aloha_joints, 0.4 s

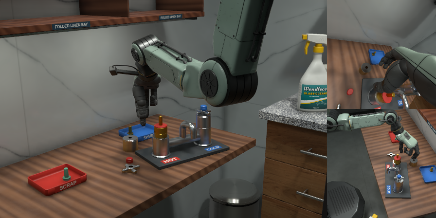R joints 29 8 92 -18 -68 30, 543 -303 129, -1 0 -100, 54 -84 -1, 64, tips 19 15 149, 31 98 150, 8 97 150, -13 48 79. Torso joints 817. Camera -122 720 517, 48 -83 -29, -87 -49 -1
[0.502, 0.139, 1.614, -0.319, -1.194, 0.528, 0.55, 0.019, 0.015, 0.149, 0.031, 0.098, 0.150, 0.008, 0.097, 0.150, -0.013, 0.048, 0.079, 0.817]

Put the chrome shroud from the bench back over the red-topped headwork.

[0.605, 0.204, 1.451, 0.057, -1.010, -0.089, 0.56, 0.019, 0.015, 0.148, 0.031, 0.097, 0.150, 0.008, 0.097, 0.150, -0.013, 0.049, 0.079, 0.817]
